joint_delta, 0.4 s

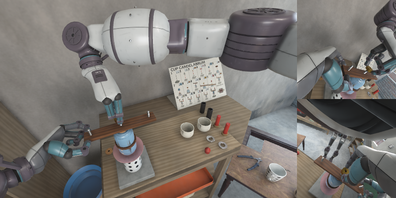R joints 108 7 -91 53 127 -111 -116, 720 65 353, -1 0 -100, -98 18 1, 13, tips 23 35 153, 23 81 154, 9 56 79. L joints 47 31 -11 88 94 -70 22, 749 165 290, -25 -89 -37, -96 27 0, 20, tips 25 -30 133, 26 -85 135, 9 -56 79. Torso joints 534. Camera 374 142 652, 69 -41 -59, -57 -82 -10

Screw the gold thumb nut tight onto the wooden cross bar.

R498500500501498502499487t500511497i502489498m500500500 L500500500500500500500485t501491497i502511496m500500500
